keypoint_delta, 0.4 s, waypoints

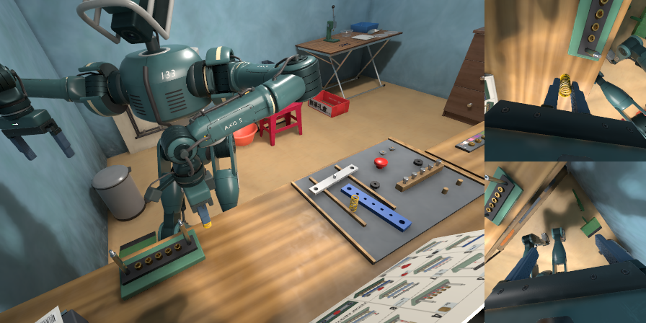R -577 313 538, 0 100 0, -100 0 7, 110. L -154 445 390, 0 100 0, -44 0 90, 22. Base. Camera 623, -8 60 80, 99 13 0

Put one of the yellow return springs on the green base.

R500500500500500500500500500 L357483464502501490494500508 B500500500
